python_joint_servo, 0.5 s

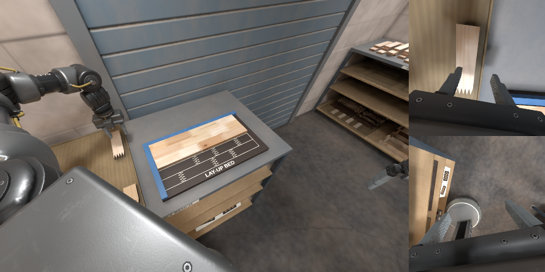R joints 119 42 -121 108 -73 17 152, 506 -330 231, 0 0 -100, 0 -100 0, 110. L joints 98 82 -116 87 -72 2 -35, 373 648 79, 1 -1 -100, 76 -65 1, 58. Torso joints 803. Base. Head 29 49. Camera 119 38 646, 58 32 -75, 48 -88 0
right.servo_j([2.077, 0.733, -2.117, 1.880, -1.276, 0.295, 2.659])
right.gripper.move(0.110)
left.servo_j([1.705, 1.439, -2.018, 1.523, -1.253, 0.038, -0.619])
left.gripper.move(0.058)
torso.move(0.803)
base.move(0.000, 0.000, 0.000)
head.move(0.502, 0.847)

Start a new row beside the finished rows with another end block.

right.servo_j([2.078, 0.733, -2.117, 1.881, -1.276, 0.294, 2.660])
left.servo_j([1.691, 1.452, -2.008, 1.407, -1.260, 0.067, -0.630])
